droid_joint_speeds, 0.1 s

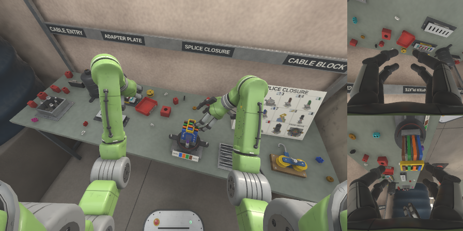R joints 8 -16 76 65 99 -151 -91, 508 -121 1067, 17 52 -84, -96 28 -1, 85, tips 19 -50 147, 18 51 147, -18 50 147, -18 -49 147. L joints -2 0 61 82 61 -150 -27, 584 189 1133, 50 0 -87, 0 100 0, 29, tips 18 23 147, 18 -22 146, -18 -22 146, -18 22 146. Torso joints 759. Base. Head 0 52. Camera 108 1 1599, 61 0 -79, 0 -100 0

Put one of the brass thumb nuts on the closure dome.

[0.54, 0.18, 0.16, -0.47, 0.31, -0.31, -0.16, 0.33, 0.000, 0.000, 0.000, 0.000, 0.000, 0.000, 0.000, 0.000, 0.000, 0.000, 0.000, 0.000, 0.01, 0.00, 0.00, 0.00, 0.00, 0.00, 0.00, 0.77, 0.000, 0.000, 0.000, 0.000, 0.000, 0.000, 0.000, 0.000, 0.000, 0.000, 0.000, 0.000, 0.000, 0.000, 0.000, 0.00, 0.00, 0.00]
